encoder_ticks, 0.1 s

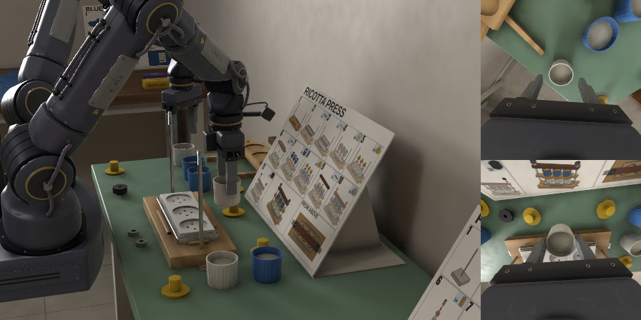R joints -11 35 16 103 -34 57 47, 435 -75 106, 0 -1 -100, 0 -100 1, 57. L joints 20 24 1 100 -25 52 -53, 437 367 88, 0 0 -100, -77 -64 0, 71. Torso joints 479. Base. Camera 61 -1455 645, 26 91 -32, 96 -28 0
1927,2447,2228,3221,1662,2693,2581,57,2271,2319,2063,3191,1761,2636,1440,71,479,0,0,2048

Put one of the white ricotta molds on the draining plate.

1901,2402,2249,3314,1663,2667,2651,51,2271,2318,2063,3191,1761,2636,1440,71,479,0,0,2048
